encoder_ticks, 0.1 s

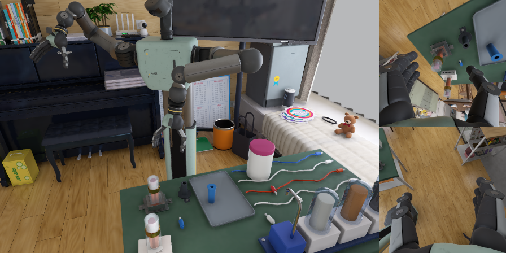R joints 69 123 -22 131 -78 24 -167, 360 -492 544, 68 -6 -73, 18 -95 24, 126, tips 0 -75 145, 23 74 147, 0 74 147, -23 74 147. L joints 105 41 -106 125 -69 -12 85, 498 130 237, 32 -12 -94, -1 99 -13, 100, tips 0 60 145, 23 -58 147, 0 -58 147, -23 -58 147. Torso joints 921. Base. Camera 1361 438 838, -85 -21 -48, -23 97 -1
2833,3446,1802,3539,1166,2323,143,126,0,-75,145,23,74,147,0,74,147,-23,74,147,3246,2513,840,3474,1260,1915,3011,100,0,60,145,23,-58,147,0,-58,147,-23,-58,147,921,0,0,2048

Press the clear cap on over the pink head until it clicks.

done
